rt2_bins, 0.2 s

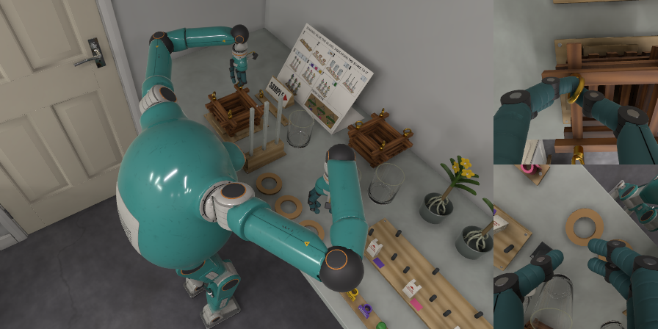R 305 -313 206, -1 -1 -100, -70 71 0, 25, tips 0 -22 146, 12 21 147, -12 20 146. L 436 393 137, -1 0 -100, -9 -100 0, 4, tips 0 3 142, 12 -4 142, -12 -31 146. Base. Camera -232 -705 1178, 34 53 -78, 85 -53 1

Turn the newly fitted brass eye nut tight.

0 128 128 128 128 128 128 204 128 128 128 128 128 128 128 128 128 129 129 128 128 128 44 255 128 128 128 128 128 128 128 128 128 128 128 128
